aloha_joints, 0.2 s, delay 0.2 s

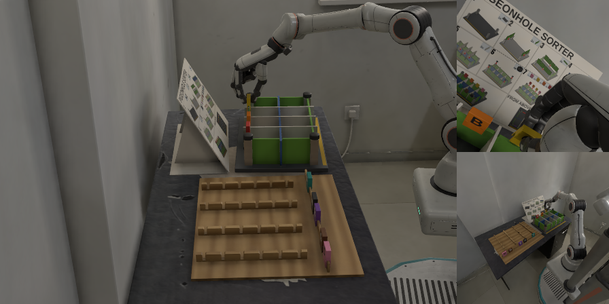R joints 30 29 75 18 53 -64, 745 -265 159, 8 2 -100, 99 7 8, 8, tips 21 51 177, 34 80 179, 9 82 178, -15 61 79, -31 60 72. Torso joints 336. Base. Camera 462 1778 941, 16 -89 -43, -99 -16 -3
[0.515, 0.502, 1.306, 0.321, 0.919, -1.114, 0.06, 0.021, 0.051, 0.177, 0.034, 0.080, 0.179, 0.009, 0.082, 0.178, -0.015, 0.061, 0.079, -0.031, 0.060, 0.072, 0.336, 0.000, 0.000, 0.000]

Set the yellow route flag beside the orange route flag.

[0.513, 0.498, 1.362, 0.367, 0.852, -1.129, 0.00, 0.023, 0.065, 0.173, 0.033, 0.072, 0.176, 0.008, 0.075, 0.175, -0.015, 0.062, 0.079, -0.031, 0.060, 0.072, 0.336, 0.000, 0.000, 0.000]
